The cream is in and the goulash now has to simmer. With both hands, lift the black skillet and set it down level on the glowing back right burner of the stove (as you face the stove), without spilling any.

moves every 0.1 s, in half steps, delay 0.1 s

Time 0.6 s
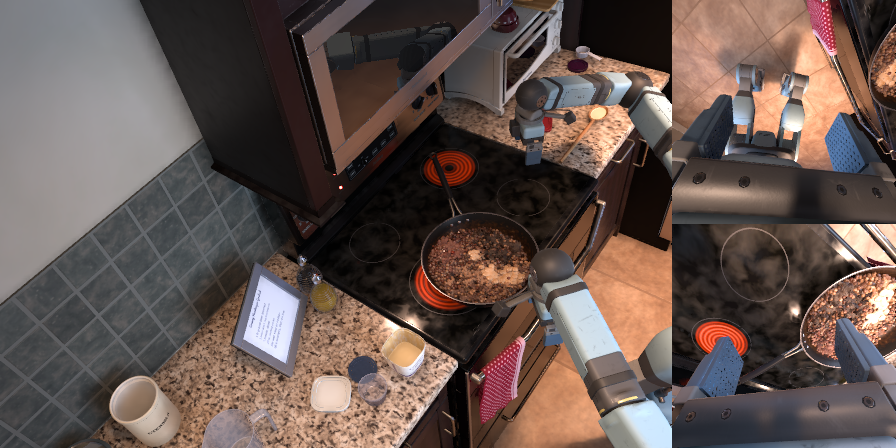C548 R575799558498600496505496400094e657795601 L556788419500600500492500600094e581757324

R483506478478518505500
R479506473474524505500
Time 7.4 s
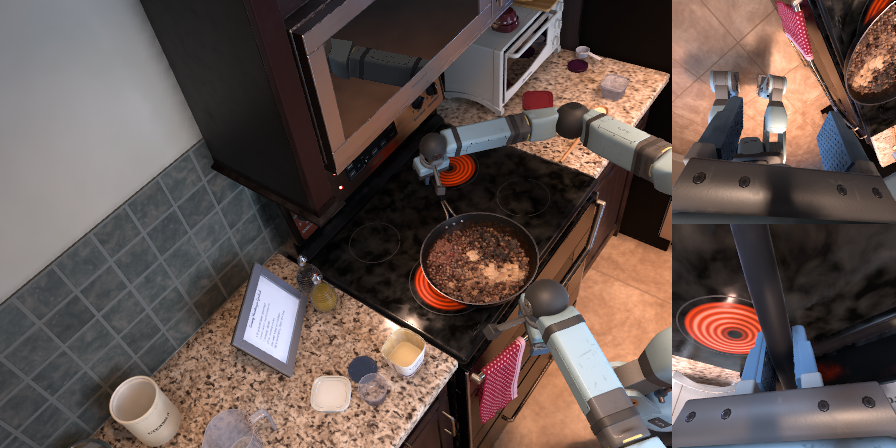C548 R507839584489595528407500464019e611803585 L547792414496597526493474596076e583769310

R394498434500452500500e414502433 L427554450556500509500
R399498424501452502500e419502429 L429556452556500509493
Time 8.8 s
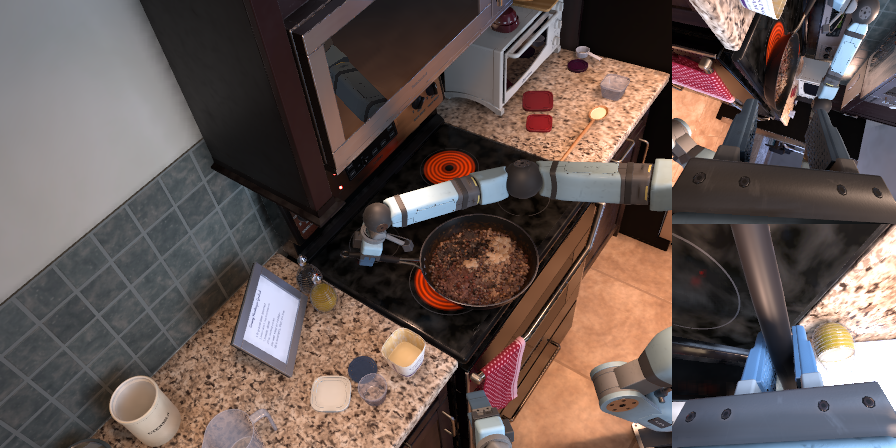C548 R457839509469595500501500400019e568802535 L515820393484531594502405531050e602826291

R528496378500448500500
R539496382502448499500
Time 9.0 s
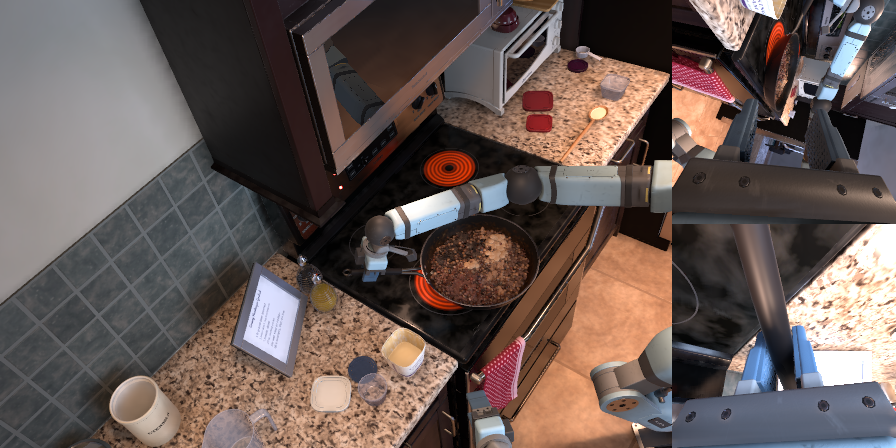C548 R459839496470595494518500402019e567804531 L515820393484531594502405531050e601826291

R550496386502448499500e497506490
R560496392500448500500
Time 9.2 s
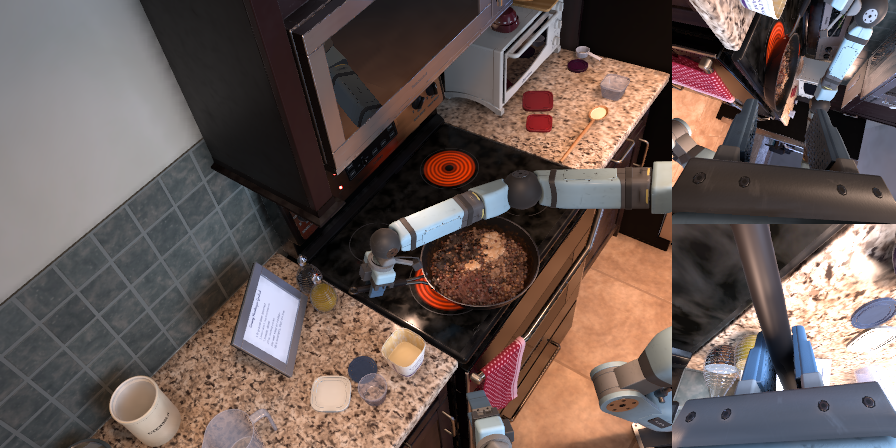C548 R463839482471595489535500406019e567805529 L515820393484531594502405531050e601826291

R569496397500448500500
R577496404502448499500
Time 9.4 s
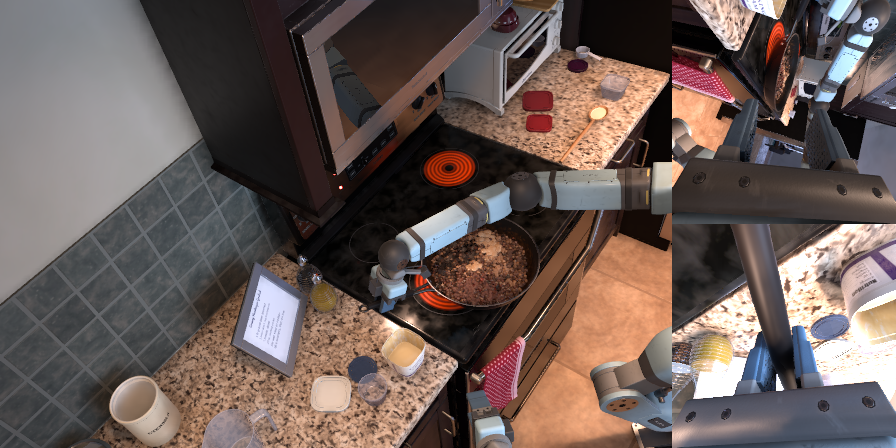C548 R469839470473595484551500414019e567806529 L515820393484531594502405531050e601826291

R587498411502448499500
R596498419502448499500e506510511
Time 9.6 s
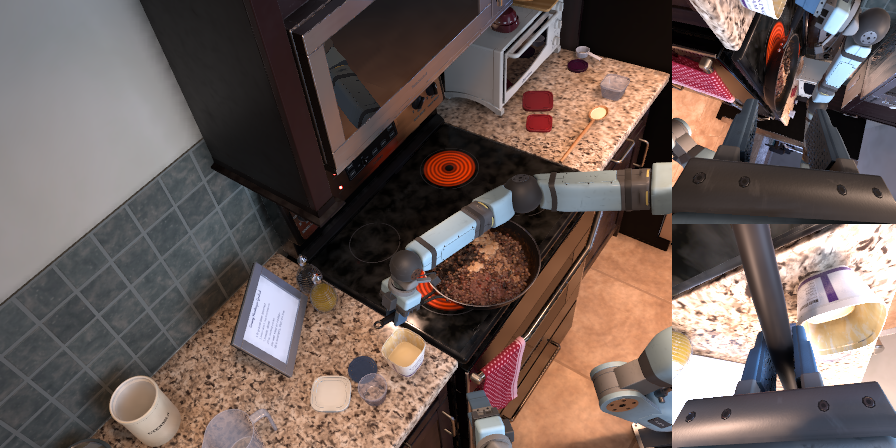C548 R477839459477595479565500424019e567809529 L515820393484531594502405532050e601826291

R601498428502448499500e507510512
R603498437502450499500e507510512
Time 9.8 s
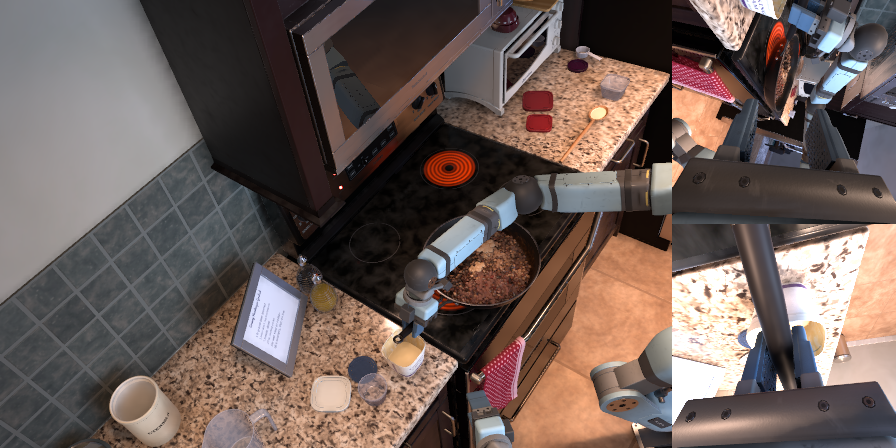C548 R488839450481595476578500437019e568810530 L515820393484531594502405531050e601826291

R595498453500456500500
R579498468500464500500
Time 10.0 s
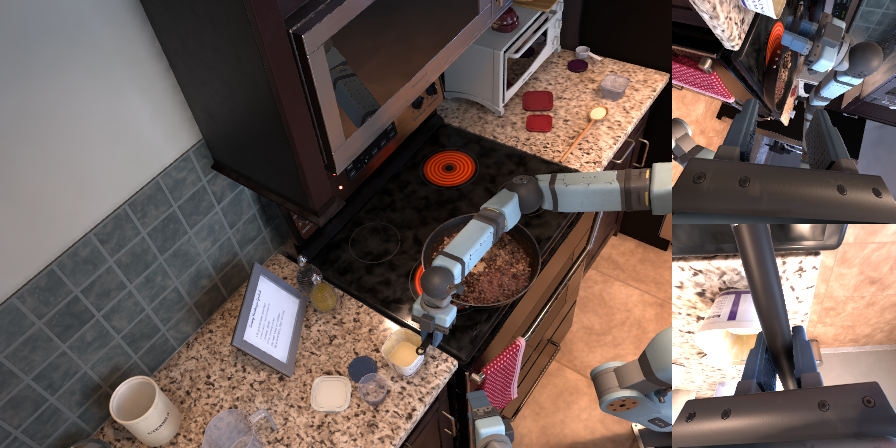C548 R499839443486595473588500452019e569812531 L516820393484531594502405531050e601826291

R554498481502474499500
R535498490503480500526
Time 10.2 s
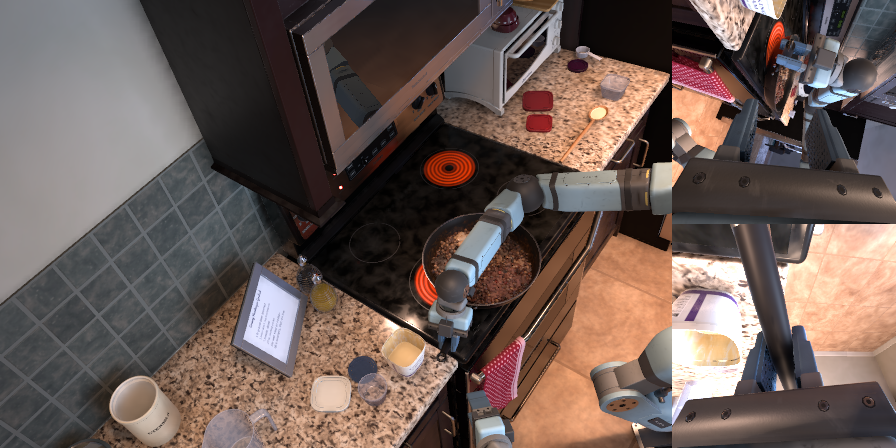C548 R508839439489595471593500463019e570813533 L516820393484531594502405531050e601826291

R518498496
hold
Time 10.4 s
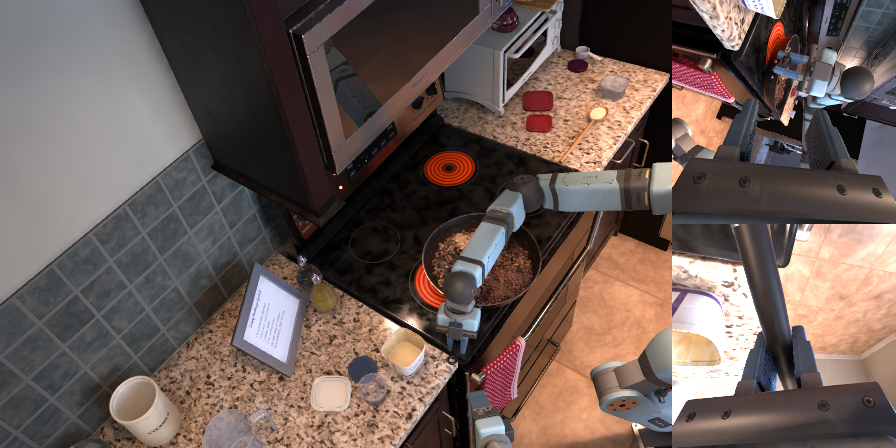C548 R512839437491595471595500469022e570813533 L516820393484531594502405531050e601826291

R500500500500496500500
hold
